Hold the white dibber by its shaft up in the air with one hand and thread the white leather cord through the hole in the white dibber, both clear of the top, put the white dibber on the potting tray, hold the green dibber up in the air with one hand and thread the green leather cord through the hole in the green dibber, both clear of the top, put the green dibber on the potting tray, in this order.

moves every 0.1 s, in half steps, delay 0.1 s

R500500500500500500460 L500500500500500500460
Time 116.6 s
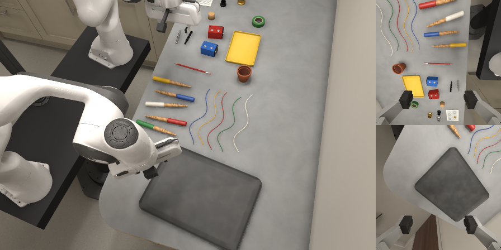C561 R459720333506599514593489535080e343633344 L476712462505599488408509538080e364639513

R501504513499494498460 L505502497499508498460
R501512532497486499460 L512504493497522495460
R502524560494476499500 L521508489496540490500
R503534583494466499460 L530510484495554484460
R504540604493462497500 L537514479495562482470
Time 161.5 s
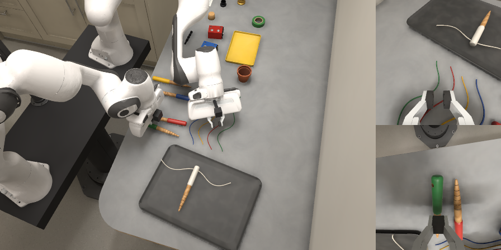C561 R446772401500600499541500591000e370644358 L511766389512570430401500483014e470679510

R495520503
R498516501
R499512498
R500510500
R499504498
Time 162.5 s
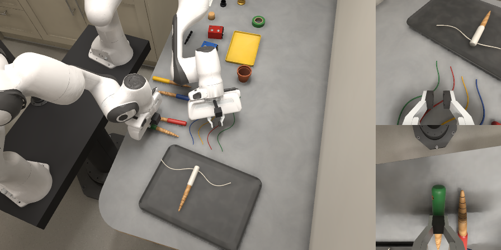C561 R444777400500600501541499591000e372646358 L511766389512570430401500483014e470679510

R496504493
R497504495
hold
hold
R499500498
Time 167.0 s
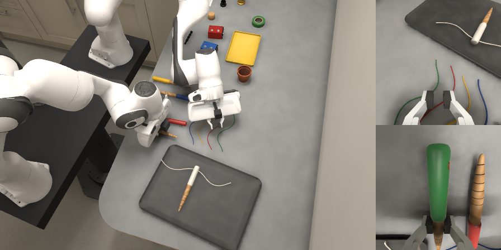C561 R453778393500600500542500591015e376649356 L511769389512570430401500483014e470680509

R506428494509510504500
R511418488520522506500
R523416476534534512500
R535420466542544518500
R547432451545546523500
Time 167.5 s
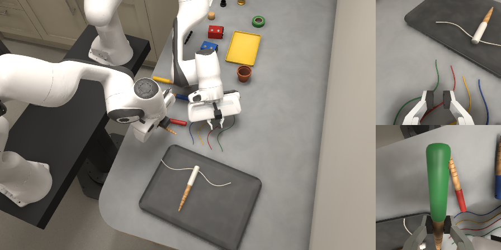C561 R457757390496598519560487579015e366642352 L511769389512570430401500483014e470680508

R555444441548546527500
R561456435545544531500 L500500500
R563464432546542535500
R563466432545540538500
R564466429544538540500
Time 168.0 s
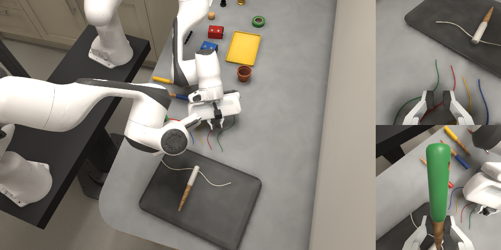C561 R472743374487579560591485540015e372645341 L511769389512570430401500483014e470680508

R565464431544534543500
R563466432544530548500
R555472437544526550500
R545476448541524550500
R533482463534518542500
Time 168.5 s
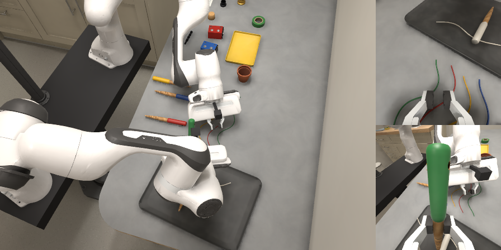C561 R489734357481544588597519511015e388662326 L511769389512570430401500483014e470680508

R523488473526510531500
R514494484515504516500
hold
hold
hold
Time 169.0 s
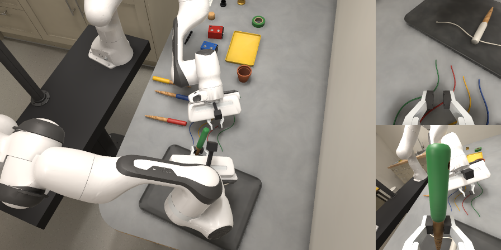C561 R493731352480526594593536509015e394674319 L511769389512570430401500483014e470680508

hold
hold
hold
R501502502
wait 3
L502508492
L503518482500502500500
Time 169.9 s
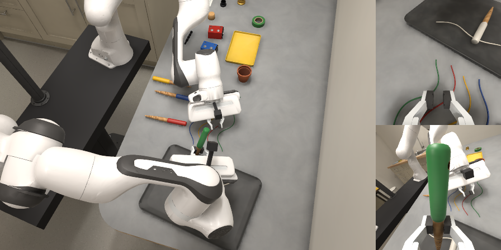C561 R493732352480527594593536509015e394674319 L511769389512570430401500483014e470680508

L502526473
L503528472500502500500
L501528476500504500500
L503526486
L501520494
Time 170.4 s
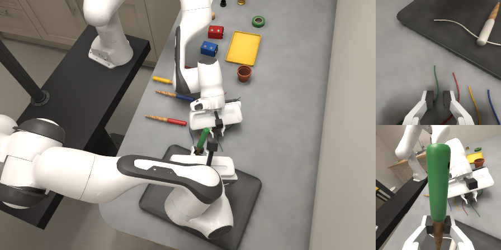C561 R493732352480527594593536509015e394674319 L512776383510570430401500486014e473688504

L499514498
L501512502
L500508500
L499504498
L500502500
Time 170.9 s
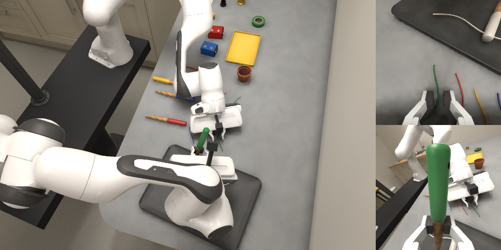C561 R493732352480527594593536509015e394674319 L512780382510570429401500486014e474691502

L500504500
hold
hold
L500504500501500502491
hold
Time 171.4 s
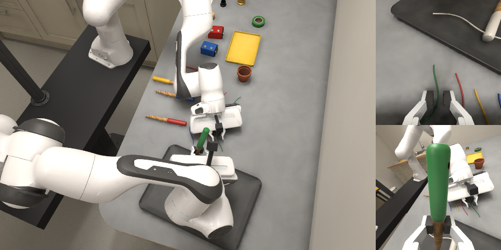C561 R493732352480527594593536509015e394674319 L512780382510570429401500486014e474691502

L500504500500500500500
hold
hold
hold
hold
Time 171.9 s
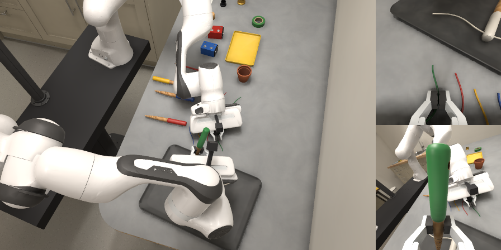C561 R493732352480527594593536509015e394674319 L512780382510570429401500486002e474691502

hold
L503496501
L501484502
L499466503
L499452503
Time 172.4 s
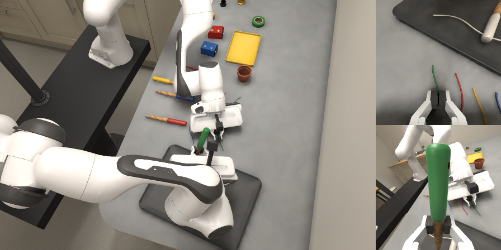C561 R493732352480527594593536509015e394674319 L512778382510570429401500486002e474690503

L500438504501496502500
L500424507505490504500
L499408506509482506500
L500396507511474507500
L494388509513470509500e430394497
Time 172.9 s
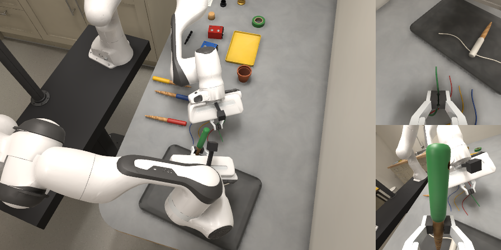C561 R493732352480527594593536509015e394674319 L512757384515573434403497475002e468676507

L488386510513468509500
L480390510511468507500
L472390508511466507500
L457394506510466505500
L438404503509468504500
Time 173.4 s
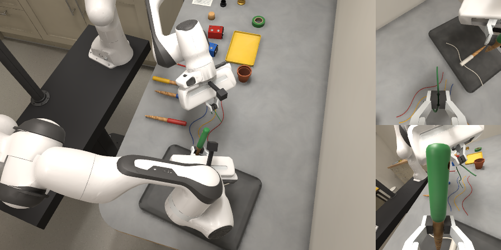C561 R493732352480527594593536509015e394674319 L507726387528581448417494445002e446649506

L429420488509468504500
L428436460509466504500
R500500500500502500500 L438452435508466502500
L454470427507466500500
L473488432504464500500
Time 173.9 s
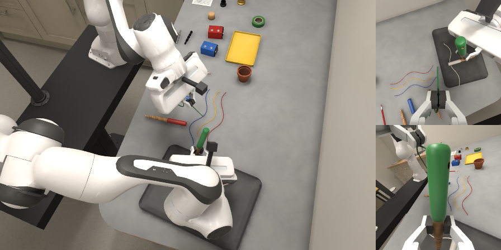C561 R493732352481526595593536508015e394674319 L489708377540585466439497421002e421637498

L482496438504464500500
L484498449503470498500
L488500463502478496500
L495500477501486497500
L498500489
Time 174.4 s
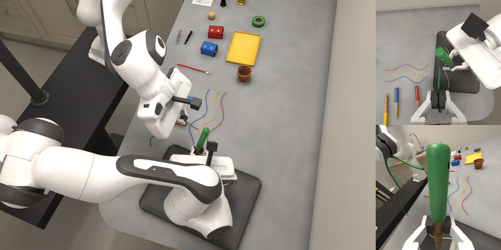C561 R493732352481527595593536508015e394674319 L485708363548586482465500406002e429644486

hold
hold
hold
hold
L500500500
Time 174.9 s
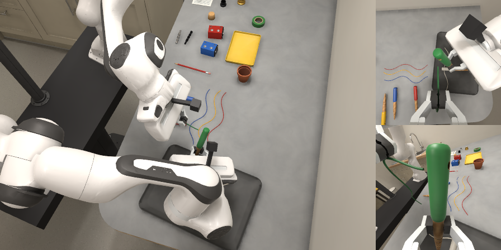C561 R493732352481527595593536508015e394674319 L485707362549586482466500406002e430645485

hold
hold
hold
hold
hold
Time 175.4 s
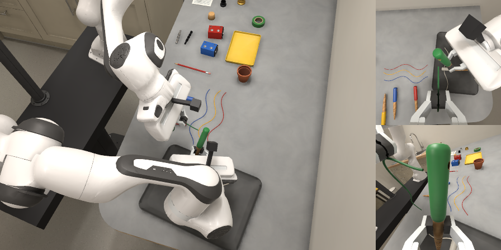C561 R493732352481527595593536508015e394674319 L485707362549586482465500406002e430645485

hold
hold
hold
hold
hold
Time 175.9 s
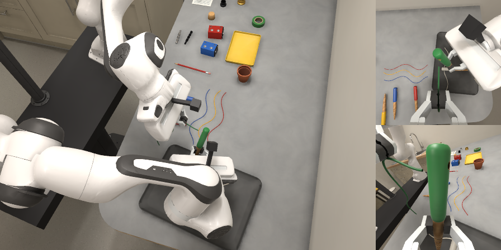C561 R493732352481527595593536508015e394674319 L485707362549586482465500406002e430645485

hold
hold
hold
hold
hold
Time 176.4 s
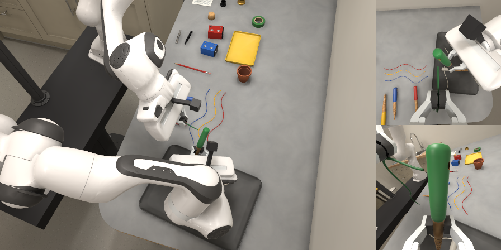C561 R493732352481527595593536508015e394674319 L485707362549586482465500406002e430645485

hold
hold
hold
hold
hold
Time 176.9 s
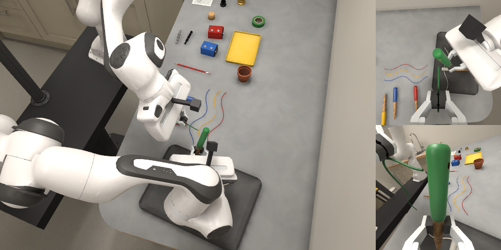C561 R493732352481527595593536508015e394674319 L485708362549586482465500406002e430645485

hold
hold
hold
hold
hold
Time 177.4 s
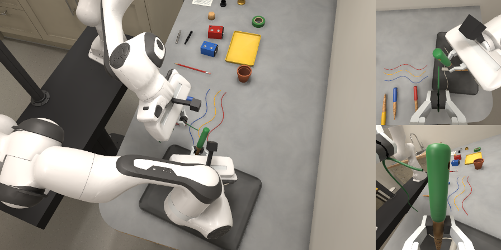C561 R493732352481527595593536508015e394674319 L485707362549586482465500406002e430645485

hold
hold
hold
hold
hold
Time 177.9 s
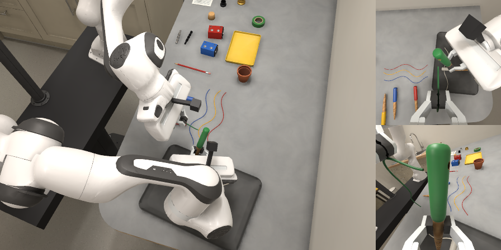C561 R493732352481527595593536508015e394674319 L485707362549586482465500406002e430645485

hold
hold
hold
hold
L503496498
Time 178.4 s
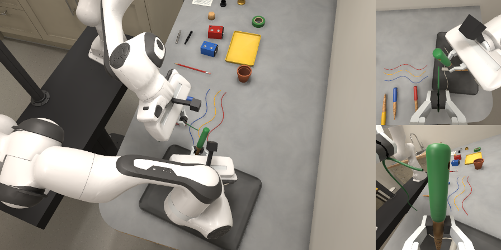C561 R493732352481527595593536508015e394674319 L485707362549586482465500406002e430645485

L507492496
L507490496
L505492497
hold
hold
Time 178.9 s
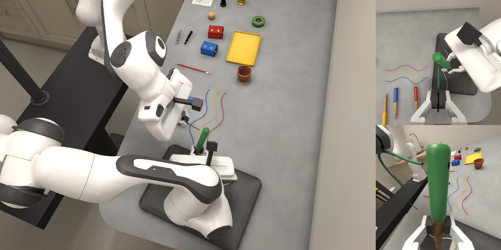C561 R493732352481527595593536508015e394674319 L486706362549586482465500406002e430645485

L500500500
hold
hold
hold
hold
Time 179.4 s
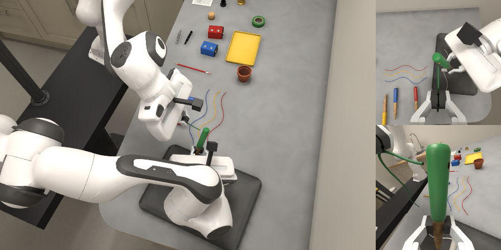C561 R493732352481527595593536508015e394674319 L486706361549586482465500406002e431645485

hold
hold
hold
hold
L505500497
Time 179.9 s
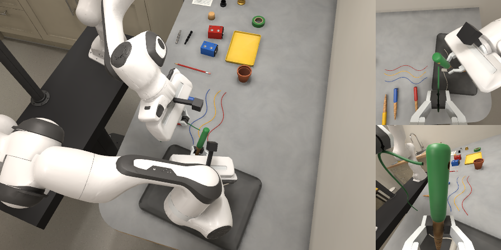C561 R493732352481527595593536508015e394674319 L486706362549586482465500406002e431645485

L510502494
L511504495
L511504495
L513504494497502492500
L516510492493502485500
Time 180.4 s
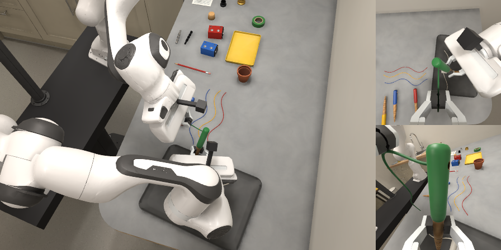C561 R493732352481527595593536508015e394674319 L489706360549585482465500406002e432647484

L519514493488502474500
L521516492486504466500
L521516492485504465500
L521512492485504465500
L519510493489504471500
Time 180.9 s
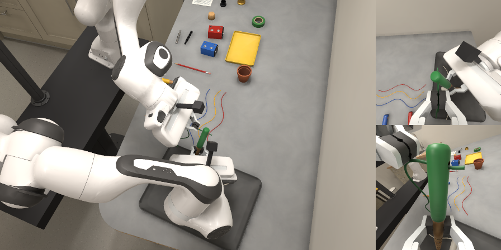C561 R493732352481527595593536508015e394674319 L494710358569566472463500407002e431646482

L513504494492502479500
L507502496
hold
hold
hold
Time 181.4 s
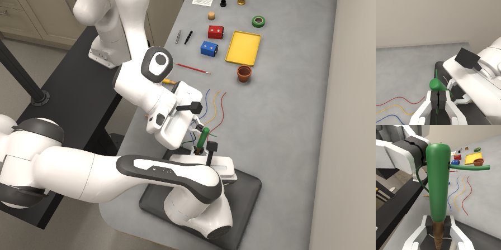C561 R493732352481526595593536508015e394674319 L497711357577556468462500408002e431647481

hold
L501500502499500498518
hold
hold
hold
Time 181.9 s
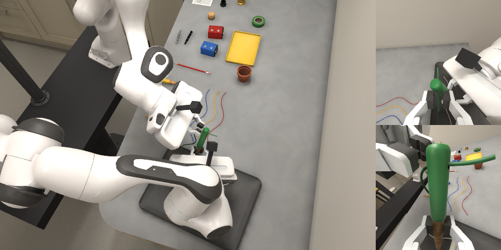C561 R493732352481527595593536508015e394674319 L497711357577555468462500408020e431647481

L500498500500502504500
L501490502497504518500
L507480503491504534500
L512474504484506550500e530502533
L519476504481508564500e552512541
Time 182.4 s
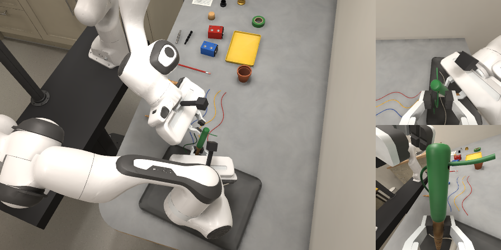C561 R493732352481527595593536508015e394674319 L497708357565566463460488409020e432647483

L529488505478510570500
L531500500477510569500
L531512497478510563500
L528520492481510559500
L516530485485508547500
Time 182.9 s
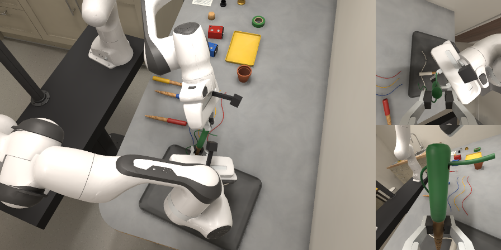C561 R493732352481527595593536508015e394674319 L504707357514582444472449419020e450656493

L505536478488504534500
L495530477495502518500
L499524484
L498512489
R500500500 L498506494500500500480
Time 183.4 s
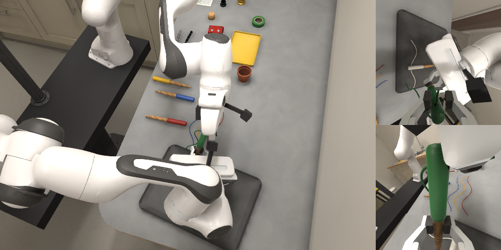C561 R493732352481527595593536509015e394674319 L505715353495579439481439423020e461669492

hold
hold
L500500500
hold
hold
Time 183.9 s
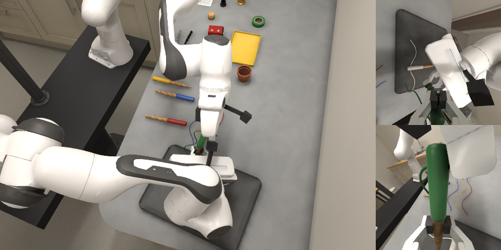C561 R493732352481526595593536508015e394674319 L505716352495579439482439423001e461669491

hold
hold
L502500499
L510500496
L522500493499500498500
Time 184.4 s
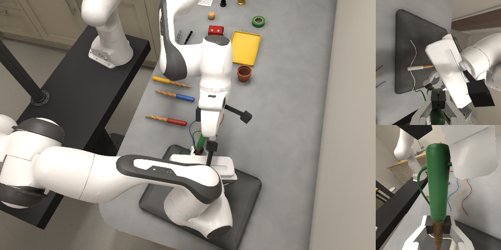C561 R493732352481526595593536508015e394674319 L506716352495579439481439423001e461670491

L534502490498498497500
R500500500 L545502488497494492500
L556502484499490487500
L562500478499488484500
L562502475498488482500
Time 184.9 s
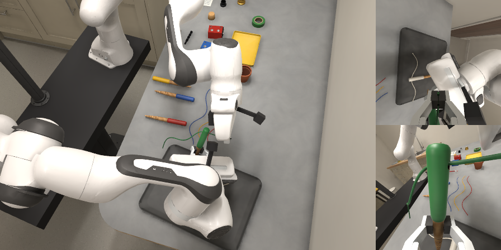C561 R493732352481527595593536508015e394674319 L518716349503578438481439423001e462674486

L559504477498488482500
L547504480498488485500
L533502484498492489500
L516502492498496494500
hold
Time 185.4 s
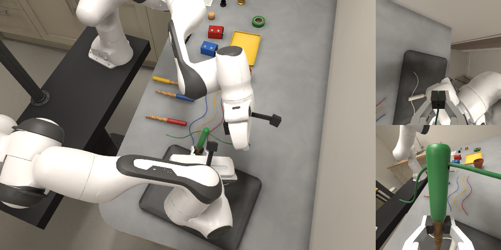C561 R493732352481527595593536508015e394674319 L531717344518576438480441422001e461680476

hold
L500500500
hold
hold
hold
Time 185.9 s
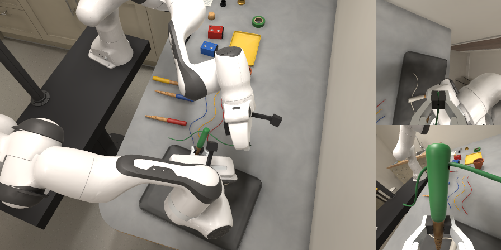C561 R493732352481527595593536508015e394674319 L531717344519576438480441422001e461680476

hold
hold
hold
hold
hold
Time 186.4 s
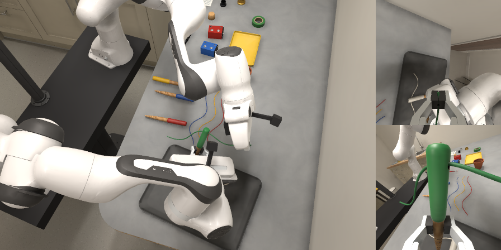C561 R493732352481527595593536508015e394674319 L531717344519576438480441422001e461680476

hold
hold
hold
hold
hold
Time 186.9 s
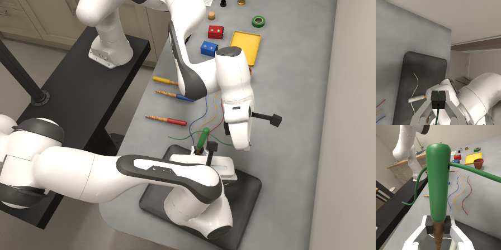C561 R493732352481527595593536508015e394674319 L531717344519576438480441422001e461680476

hold
hold
hold
hold
hold
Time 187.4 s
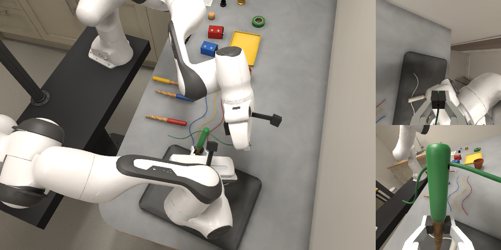C561 R493732352481527595593536508015e394674319 L531717344519576438480441422001e461680476

hold
hold
hold
hold
hold
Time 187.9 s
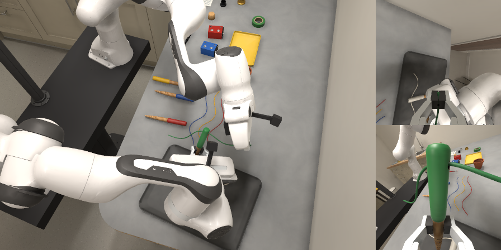C561 R493732352481527595593536508015e394674319 L531717344519576438480441422001e461680476

hold
hold
L500500500500500500513
hold
hold
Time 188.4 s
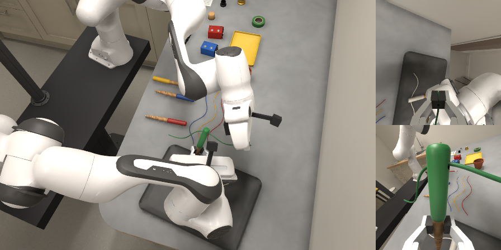C561 R493732352481527595593536508015e394674319 L531717344519576438480441422001e461680476

hold
R501500497499498498500 L500498500
R504506488491498494500 L499482506
R510512475480496487500 L497462514502500499500
R515518457464494477500 L494438532505498492500
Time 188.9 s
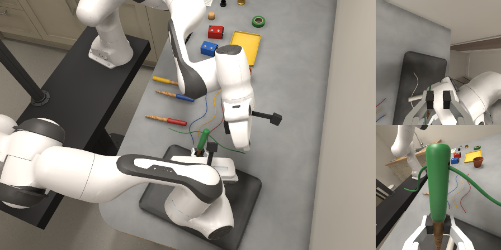C561 R494733350481531593594534508015e394674319 L530714344519576438480441422014e461679476

R520524442453490471500 L493426549506498484500
R523528431447486469500 L494430577512498474500
R526534425446484470500 L496452602517498468500
R527540424445484473500 L497478618521498466500e447412576
R527544424445482473500 L498498624522498467500
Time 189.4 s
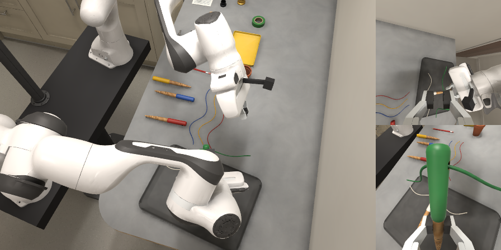C561 R500740333486572568599510511015e395673323 L529698364538576447470455416014e453659490

R524554430445480476500 L501508625523496469500
R522564437443478477500 L501508625526496470500
R517574452442476480500 L501508610527496468500
R513580464444476483500 L503508595528494470500
R508580476454480487500 L502506570524496478500
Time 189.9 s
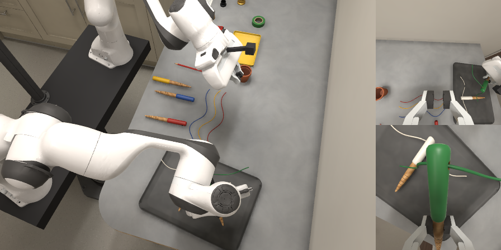C561 R506757316495597522595498530015e396672329 L528700397562570465464486408014e431641502

R504574488463486490500 L500502549518496484500
R502564496478492495500 L503502527511498491500
R498556501 L500500507
R499544498
R498532501
